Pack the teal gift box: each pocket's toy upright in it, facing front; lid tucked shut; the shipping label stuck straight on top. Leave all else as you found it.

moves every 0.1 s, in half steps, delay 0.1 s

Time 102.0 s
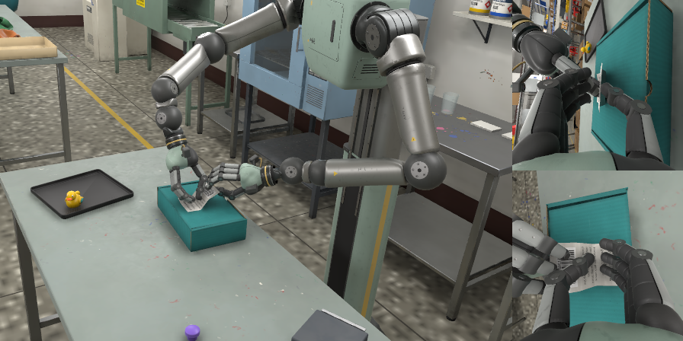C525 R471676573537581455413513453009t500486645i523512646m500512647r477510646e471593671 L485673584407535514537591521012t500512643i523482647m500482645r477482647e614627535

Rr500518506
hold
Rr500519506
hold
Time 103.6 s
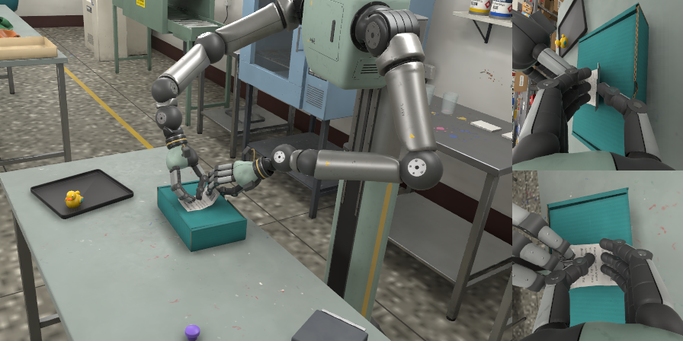C525 R471676573537581455413514453008t500487645i523512646m500512647r477511646e471593671 L486675584421558522562571535008t500508643i523482647m500482645r477482647e608624528

Rr500524506 L534488521495500507500
L545484513495504517500m500499501
L555484493496508529500e555464478
L558486466498514540500m500499501
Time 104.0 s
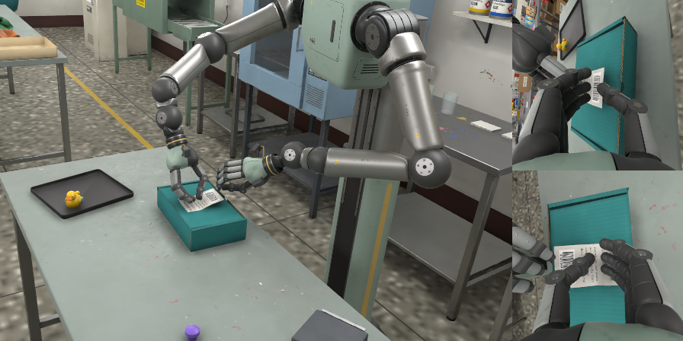C525 R471676573537581455413513453008t500487645i523512646m500512647r477511646e471593671 L493673587419554522558574533008t500508644i523482647m500482646r477482647e615623529

Rr500524506 L553490438502520551500
L546492418504520552500m500499500
L537488403499512532500
L527478396495498507500
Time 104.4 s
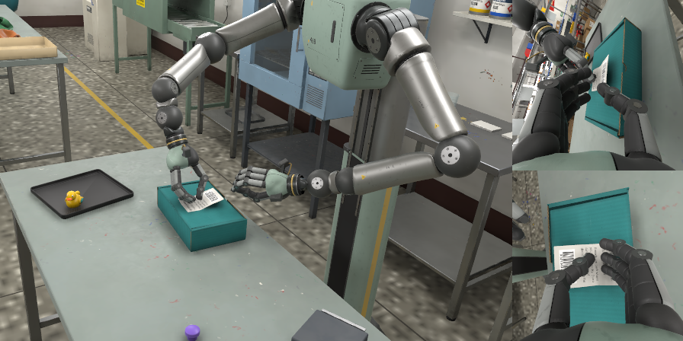C525 R471676573537581455413513453008t500487645i523512646m500512647r477512646e471593671 L504670576409524533534590528009t500508644i523482647m500481647r477482647e625610520

L527458403489482476500
L531446418487474455500
Rr500525506 L521462457490482467500
L507484488497492488500
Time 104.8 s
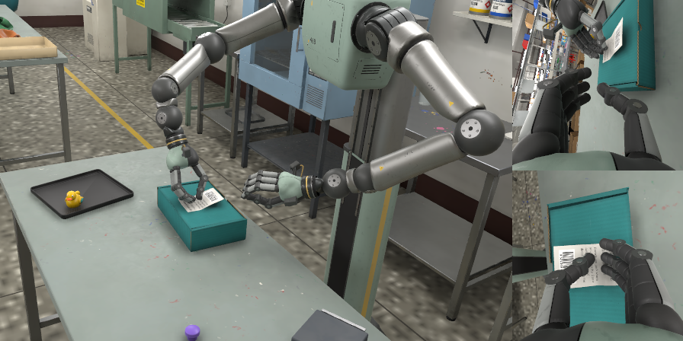C525 R471676573537581455413514453008t500487645i523512646m500512647r477511646e471593671 L511662554410538522543587525010t500508644i523482647m500480646r477482647e627588507

L500498500
hold
Rr500526506
hold
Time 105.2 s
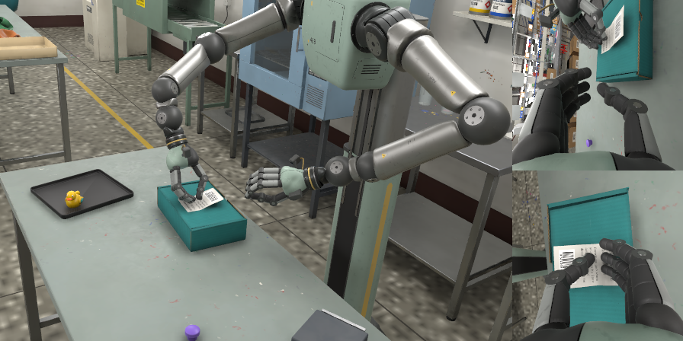C525 R471676573537581455413514453008t500487645i523512646m500512647r477511646e471593671 L512661552412544518547585525010t500508644i523482647m500480646r477482647e626584505

hold
L497500501
hold
Rr500526506
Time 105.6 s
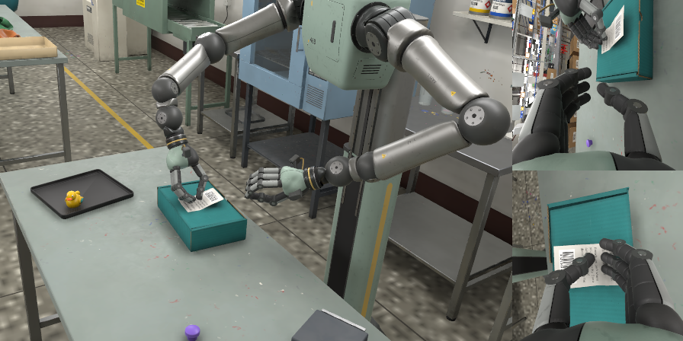C525 R471676573537581455413514453008t500487645i523512646m500512647r477512646e471593671 L512661552412543518547585525010t500508644i523482647m500480646r477482647e626584505

hold
hold
R503492503505500504500
R503472503513500510500r500527506
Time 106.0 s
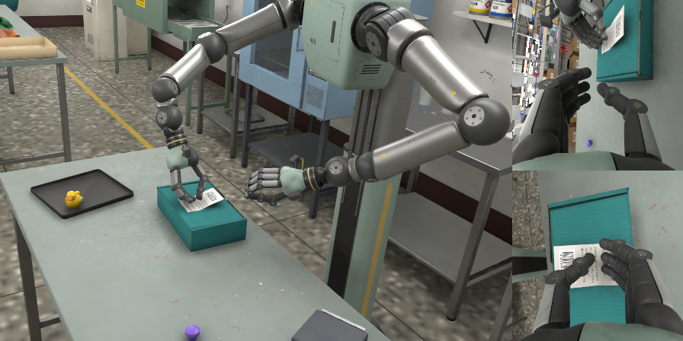C525 R471676573537581455413514453008t500487645i523512646m500512647r477512646e471593671 L512661552412543518547585525010t500508644i523482647m500480646r477482647e626584505

R506478502529496523500r500520504
R514498504547494538500r500491498
R515510504556494546500r500481497
R513514506553494544500r500479496e548458364
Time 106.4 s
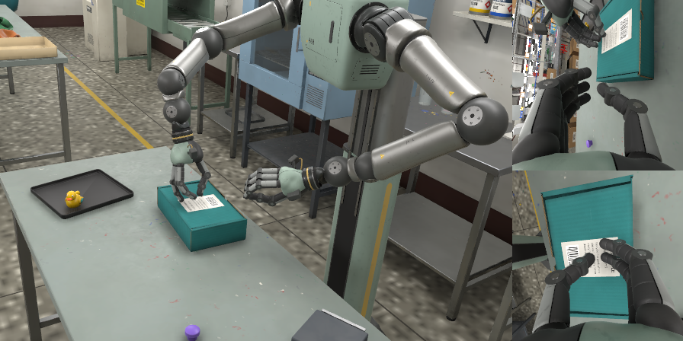C525 R472674574523594475412509454008t500487645i523512646m500512647r477535652e470587662 L511661552412544518547585525010t500508644i523482647m500480646r477482647e626584505

R507518505533496529500r500486496
R502522505512498512500r500492497
R499524508
R499516506
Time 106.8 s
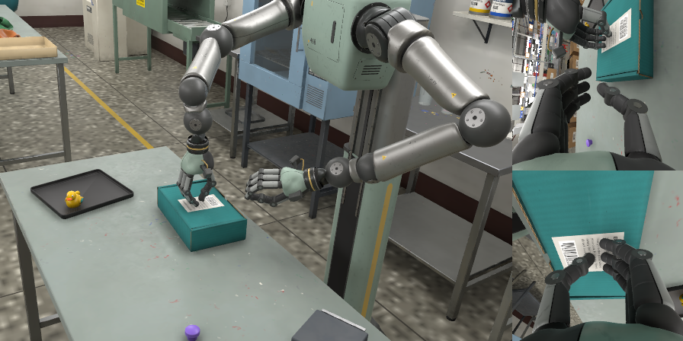C525 R473678575501600501412502453008t500487645i523512646m500512647r477514647e478582644 L512661552412543519547585525010t500508644i523482647m500480646r477482647e626584505

R502508505
R502504505
R504488506i500501501
R509470508
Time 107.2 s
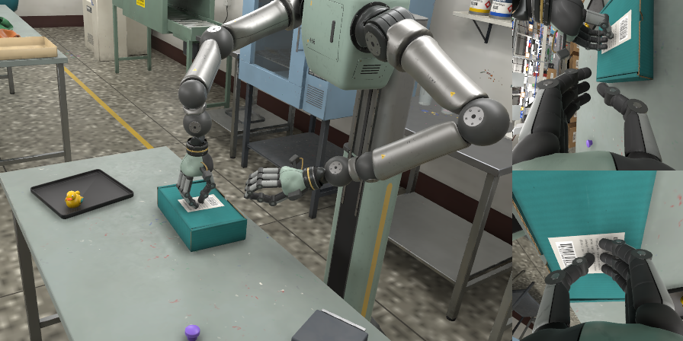C525 R473680575501600501412501453007t500487645i523511646m500511646r477512646e478583643 L512661552412543518547585525010t500508644i523482647m500480646r477482647e626584505

R530474517e486488518
R551492528e484490522
R540512524e493500510
R519524511
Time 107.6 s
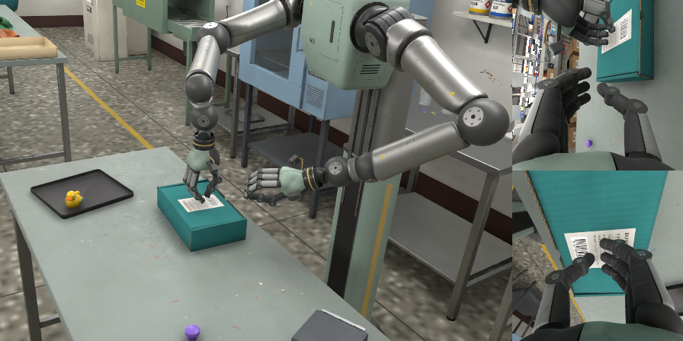C525 R479676579501600501412501453008t500487645i523512647m500512647r477512647e475581647 L512661552412544518547585525010t500508644i523482647m500480646r477482647e626584505

R505524504
R499516502
R501508503
R503502503
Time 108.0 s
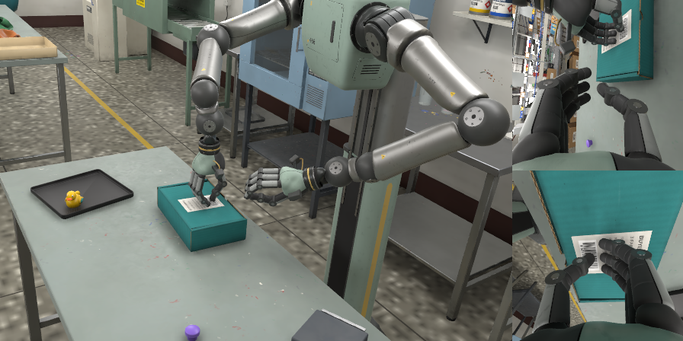C525 R481680580501600501412502453006t500487645i523510646m500510646r477511646e475582648 L512661552412543518547585525010t500508644i523482647m500480646r477482647e626584505

R503486503
R508470506i500502501m500502501
R532472518i500501500m500501500e489486511
R552492531e488486512
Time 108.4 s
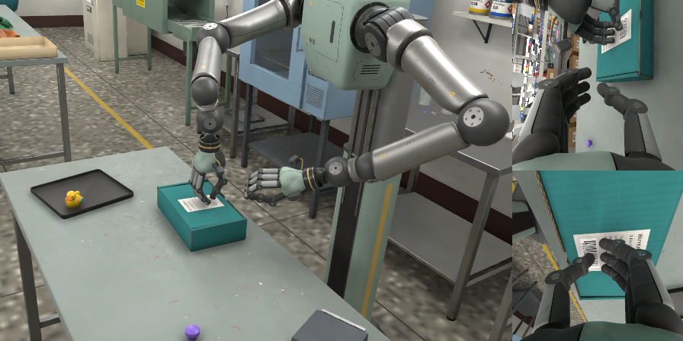C525 R481677580502600501412502453008t500487645i523512647m500512647r477512647e475581648 L512661552412544518547585525010t500508644i523482647m500480646r477482647e626584505

R542512524e496496505
R515524511
R503524503
R499518502
